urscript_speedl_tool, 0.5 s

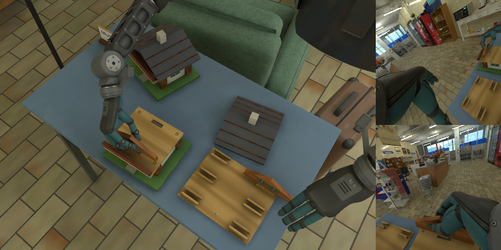R -148 810 411, 59 72 -37, -53 -1 -85, 8, tips 15 34 125, 21 58 126, 4 58 125, -13 56 122. L 249 652 192, -8 100 3, 88 6 48, 96, tips 15 12 123, 21 -106 124, 4 -106 125, -13 -107 122. Base. Camera 960, 0 87 50, 100 -1 0

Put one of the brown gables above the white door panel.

speedl(in_tool([-0.009, 0.000, 0.001, -0.02, -0.01, -0.05]), a=5) # right
rq_move(255) # right
set_thumb([0.000, 0.000, 0.000]) # right
set_index([0.000, 0.000, 0.000]) # right
set_middle([0.000, 0.000, 0.000]) # right
set_ring([0.000, 0.000, 0.000]) # right
speedl(in_tool([0.000, 0.000, 0.000, 0.00, 0.00, 0.00]), a=5) # left
rq_move(0) # left
set_thumb([0.000, 0.000, 0.000]) # left
set_index([0.000, 0.000, 0.000]) # left
set_middle([0.000, 0.000, 0.000]) # left
set_ring([0.000, 0.000, 0.000]) # left
set_base([0.000, 0.000, 0.000])
